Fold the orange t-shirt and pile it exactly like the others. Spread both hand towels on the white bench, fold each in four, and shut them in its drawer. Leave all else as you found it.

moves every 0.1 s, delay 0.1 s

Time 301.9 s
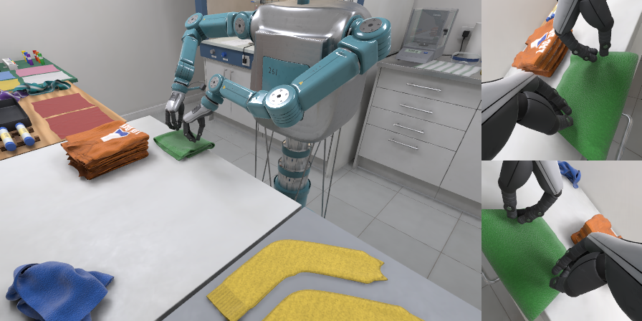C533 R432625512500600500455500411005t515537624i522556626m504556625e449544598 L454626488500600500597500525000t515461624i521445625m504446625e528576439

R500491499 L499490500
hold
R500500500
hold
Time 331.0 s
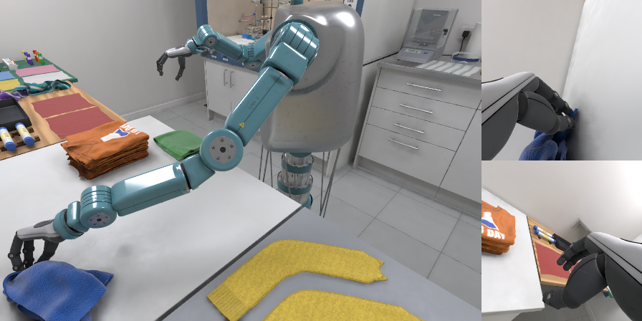C533 R423583546463593493409463484050t515514624i521579625m504579625e512577600 L381633350463584461593534486000t516464625i522449626m504451626e486582387

hold
Li499510496
hold
Lt501485495
hold
Lt501484495
hold
L501497500501500500500
L503488500502500501500
L504480500504500502500
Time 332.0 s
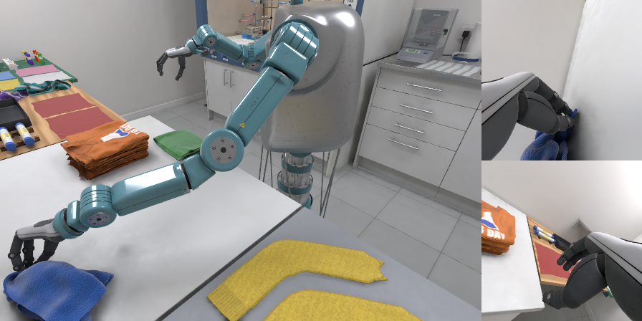C533 R423583546463593493409463484050t515514624i521579625m504579625e512577600 L381633350463585462593535486000t516464625i521449626m503452626e486582387

L505476501505500503500
L506475501505500503500
L507476501505500502500e515500488
L507475502505500502500e514499488
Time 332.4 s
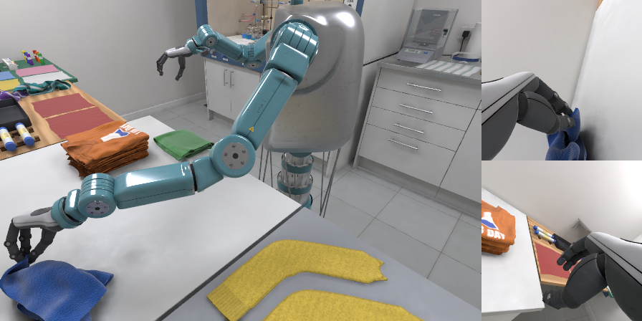C533 R423583546463593493409463484050t515514624i521579625m504579625e512576600 L383623350460586468591539488000t516464625i521449626m503452626e492584384

L508475502504500503500e515501491
L510474503504500504500i499511496e514505497
L513473503505500504500e514508499
L514472505505500503500e512511503
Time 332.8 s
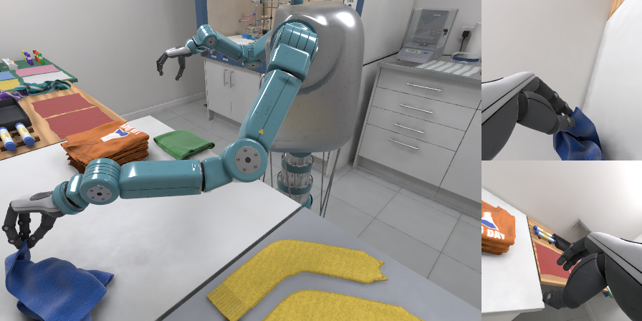C533 R423583546463593493409463484050t515514624i521579625m504579625e512576600 L387612352456586473590544491000t516464625i522450626m503453625e498585380

L516471505505500503500t500484495e512510503
L518470506505500504500e513509503
L519470506505500504500e511510506
L520471507505500504500e510510505
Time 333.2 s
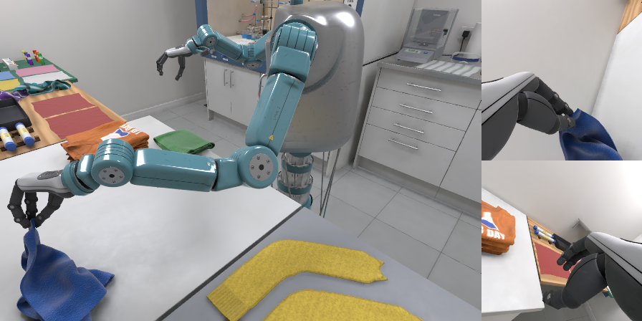C533 R423583546463593493409463484050t515514624i521579625m504579625e512576600 L394599354451585480587549495000t516464626i522450626m503453625e503589381

L521471507505500504500e509510507
L522471508505500504500e506510509
L522472508505500504500e505508509
L521474508504500504500e501509511
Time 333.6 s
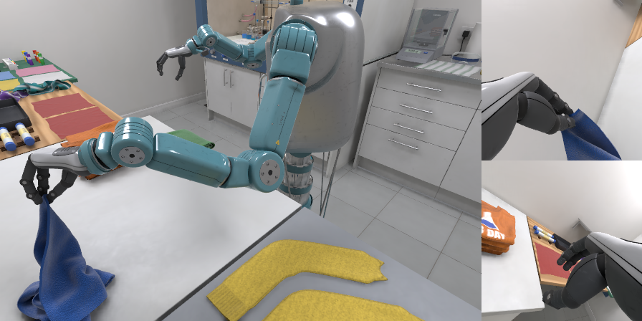C533 R423583546463593493409463484050t515514624i521579625m504579625e512577600 L403587357446583486584554499000t516464626i522450626m503453625e507593384

L520474508503500504500e500508511
L520476509503500503500
L521476509503500503500e501505508
L521478508502499504500e497507513
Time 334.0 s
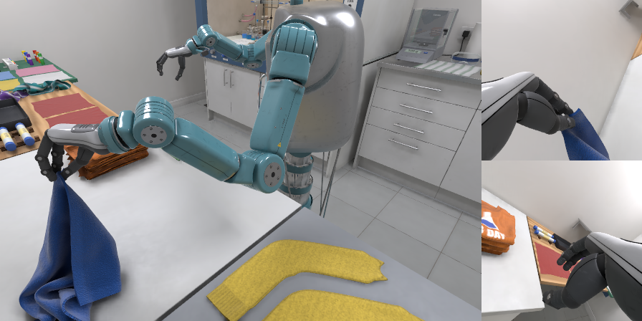C533 R423583546463593493409463484050t515514624i521579625m504579625e512577600 L412576361442581489581559501000t516464626i522450626m503453625e508596388

L520479509502499504500e498506510
L520481509502500503500e500504506
L520482508502500503500e496503508
L519483508502500503500e493503511
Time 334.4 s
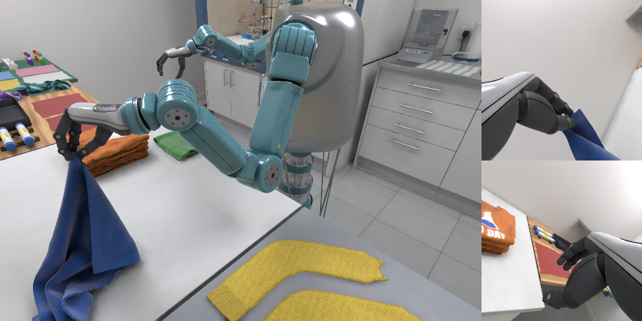C533 R423583546463593493409463484050t515514624i521579625m504579625e512577600 L420567365438578491578563504000t516464626i522450626m503453625e508599392

L517484508502500502500e493502509
L517485508502500502500e491502509
L517486507502500503500e490502510
L515489506
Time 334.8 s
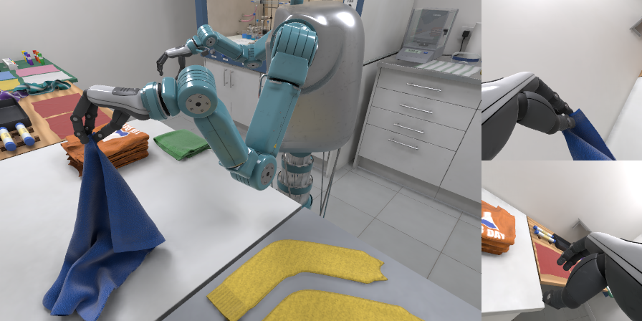C533 R423583546463593493409463484050t515514624i521579625m504579625e512576599 L428561368435575493575566506000t516464626i522450626m503453625e505600396

L508493504501500501500
hold
hold
hold
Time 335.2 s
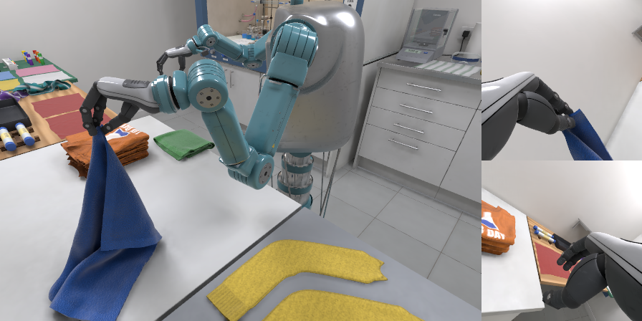C533 R423583546463593493409463484050t515514624i521579625m504579625e512577599 L431558369433574494574567507000t516464626i522450626m503453625e504600398

hold
hold
hold
hold
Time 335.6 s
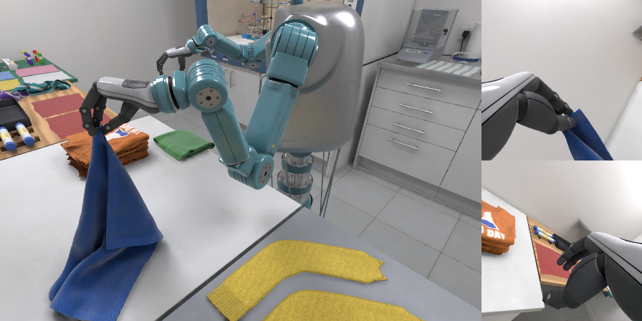C533 R423583546463593493409463484050t515514624i521579625m504579625e512577600 L431558369433574494574567507000t516464626i522450626m503453625e504600398

hold
hold
hold
hold
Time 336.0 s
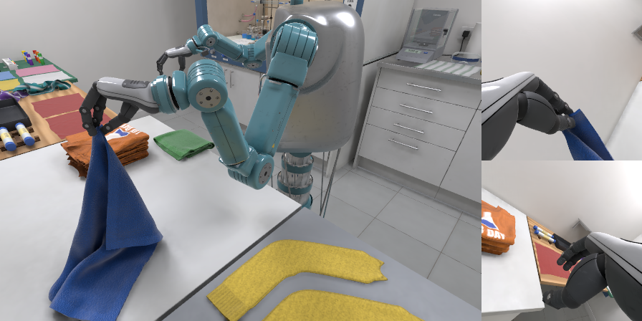C533 R423583546463593493409463484050t515514624i521579625m504579625e512577600 L431558369433574494574567507000t516464626i522450626m503453625e504600398

hold
hold
L499500501
L498500501 B500500501
L497500502 B500500503
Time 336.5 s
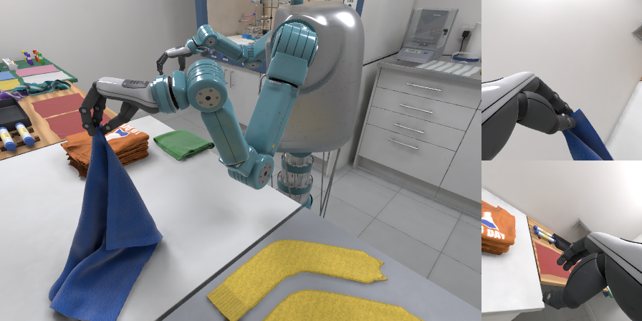C533 R423583546463593493409463484050t515514624i521579625m504579625e512577600 L430558369433574494574567507000t516464626i522450626m503453625e504600398

L497500503500501500500 B499499504
L496500504 B499499504
L495499505500501500500 B499499505
L493500505500501500500 B499500507
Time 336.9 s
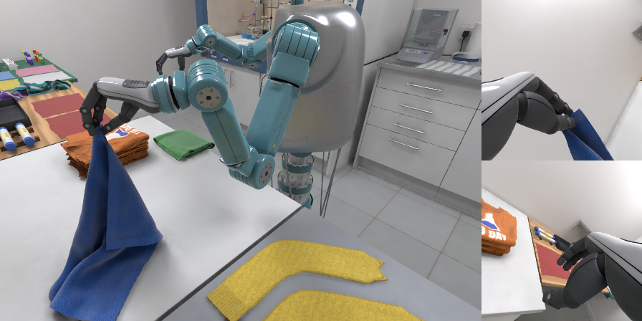C533 R422583545463593493409463483050t515514624i521579625m504579625e511577599 L431558370433574494574567507000t516464626i522450626m503453625e504600398

L491500505500502500500 B499500508
L491500506500502500500 B499499508
L490499508500502500500 B499498509
L489500510500502500500 B498499511
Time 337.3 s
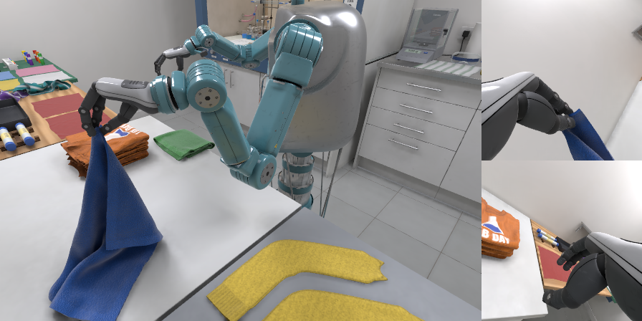C533 R421583542464593492409463481050t515514624i521579625m504579625e509577598 L430558369434575494574567507000t516464626i522450626m503453625e505600397

L488500510500503500500 B498499512
L488500509500503500500 B498499512
L487500510500503500500 B498498513
L485500512500503501500 B498498514
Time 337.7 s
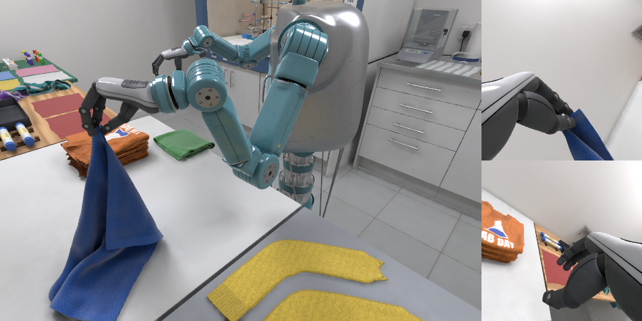C533 R420583537464593491410463477050t515514624i521579625m504579625e506577597 L430558369434575494574567507000t516464626i522450626m503453625e507599397

L485500513500503501500 B498498515
L484500513500503500500 B498498516
L483500513500504500500 B498498516
L482500514500504500500 B497498517
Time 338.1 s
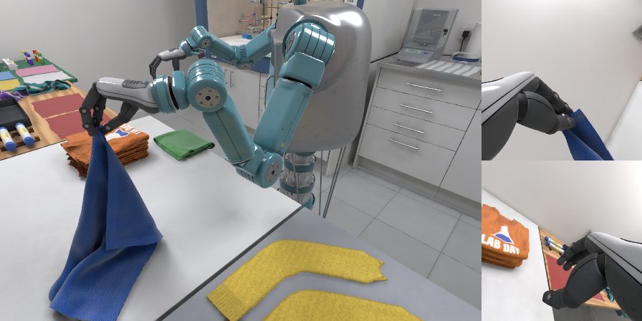C533 R419583532464593489411463473050t515514624i521579625m504579625e502577596 L430558369433574494574567507000t516464626i522450626m503453625e509599397

L481500515500504500500 B497498518
L481499516500504500500 B497498519
L480499516500504500500 B497498519
L480500516500504500500 B497498520
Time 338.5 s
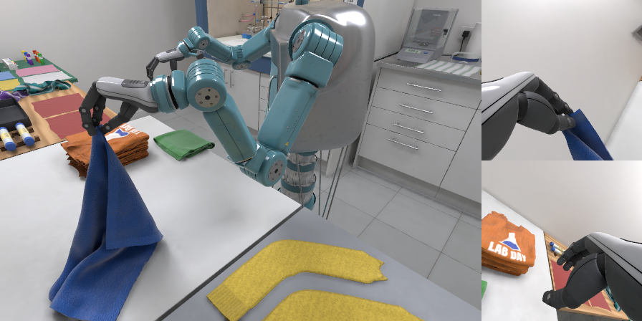C533 R418583525465593487413463468050t515514624i521579625m504579625e497576593 L430558370434575494574567507000t516464626i522450626m503453625e511597397

L479500517500505501500 B497498521
L478500518500505501500e491497503 B497498521
L478500518500505500500 B497497521
L478500518500504500500 B497497522
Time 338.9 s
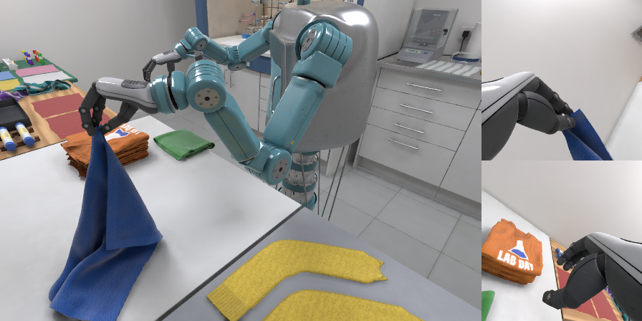C533 R417583517466593485415463463050t515514624i521579625m504579625e492577590 L430558370433574494574567506000t516464626i522450626m503453625e514596397

L477500519500505500500 B497497523
L476500519500505500500 B497497523
L476500519500505500500 B497497523
L476500520500505500500 B496498523
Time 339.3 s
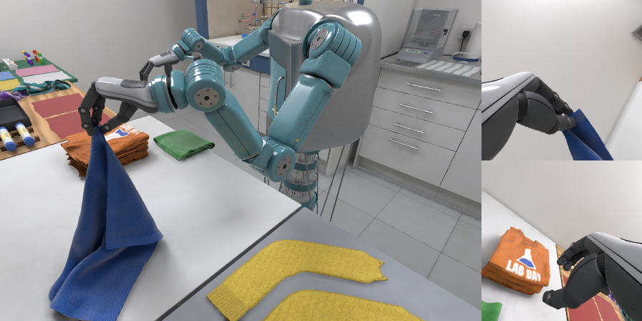C533 R417583508467593482418463457050t515514624i521579625m504579625e486577587 L430558370434575494574567506000t516464626i522450626m503453625e516594398

L476499520500505501500 B496498524
L476500520500505501500 B496497524
L475500521500506500500 B497497524
L474500521500506500500 B497497525
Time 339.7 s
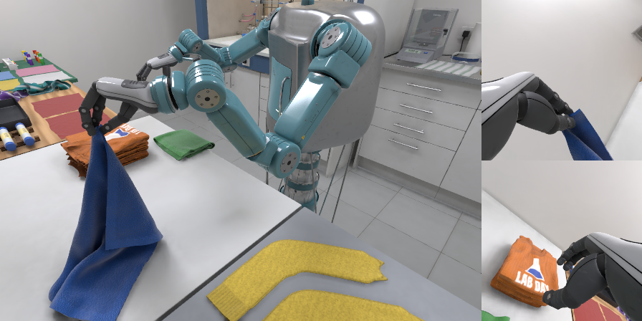C533 R418583500468593480421463451050t515514624i521579625m504579625e481577582 L430558370433574494574567507000t516464626i522450626m503453625e519592399

L475500520500505500500 B497497525
L476500520500505500500 B496497525
L475499521500505500500 B496497524
L475499521500505500500 B496497524
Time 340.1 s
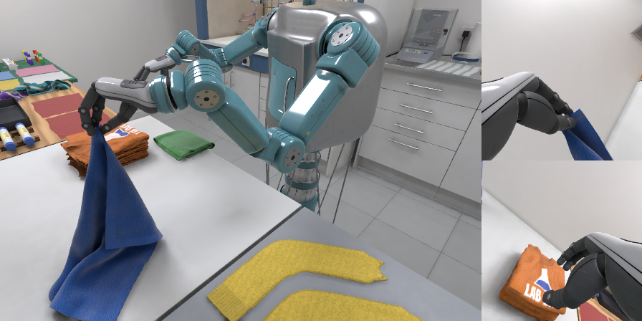C533 R419583489470593478425463445050t515514624i521579625m504579625e475577577 L430558370434574494574567506000t516464626i522450626m503453625e521589400

L475500520500505501500 B496497525
L475500520500506501500e490492504 B497497525
L475499520500506500500 B497498524
L475500520500505500500 B497498524
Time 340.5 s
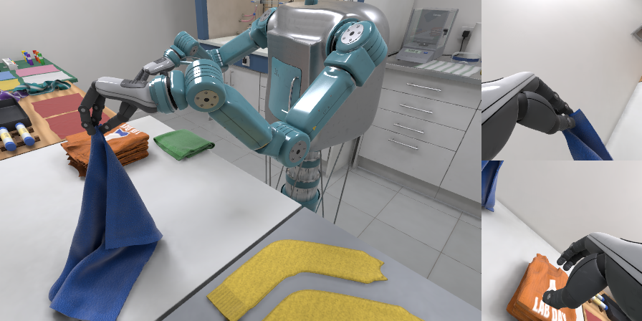C533 R421583480472593475430463439050t515514624i521579625m504579625e470577572 L430558370433574494574567506000t516464626i522450626m503453625e524586402

L476500520500505500500 B496497524
L477500520500505500500 B496497523
L477499520500505500500 B496497523
L477500519500505500500 B497497523
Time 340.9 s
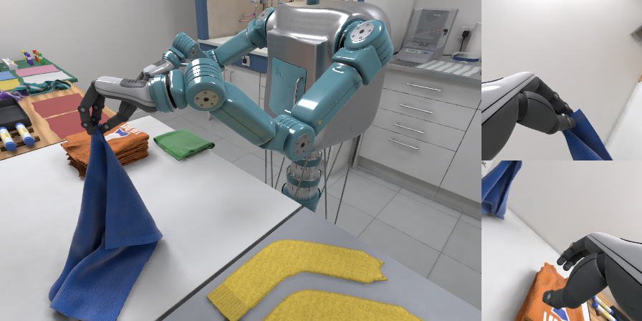C533 R423583471474593473434463434050t515514624i521579625m504579625e466576567 L429558371433574495574567506000t516464626i522450626m503453625e527582403

L477500519500505501500 B497497523
L477500519500505500500 B497498522
L478500518500504500500 B497498521
L479499517500504500500 B497498521
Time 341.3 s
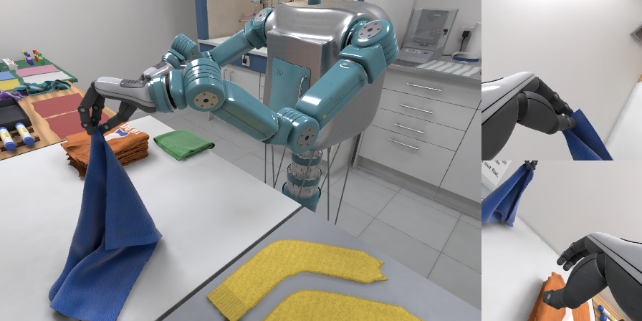C533 R426583463476593472439463430050t515514624i521579625m504579625e462576561 L429558371433574495574567506000t516464626i522450626m503453625e529578404

L479500517500504500500 B497497520
L480499517500504500500 B497497520
L481500516500504500500 B497498519
L481500515500504501500 B497498518
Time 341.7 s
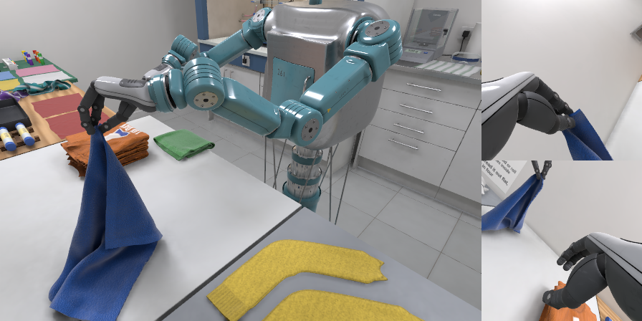C533 R429583456478593470444463426050t515514624i521579625m504579625e459576556 L429558371434575494574567506000t516464626i522450626m503453625e531574406

L482501515500504500500 B497498518
L482499515500504500500 B498498517
L483499514500504500500 B498498516
L484500512500503500500 B498498516
